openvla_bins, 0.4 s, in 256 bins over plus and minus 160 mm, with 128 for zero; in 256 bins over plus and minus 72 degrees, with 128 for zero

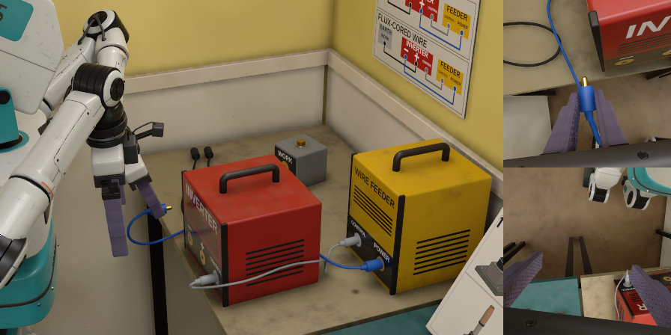R -220 92 1392, 3 83 56, -15 -55 82, 128. L -212 91 1871, 31 72 62, 34 52 -78, 21. Base. Camera 1066, 0 -88 -47

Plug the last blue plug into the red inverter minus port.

128 128 128 128 128 128 255 147 179 107 123 126 120 0 128 128 128
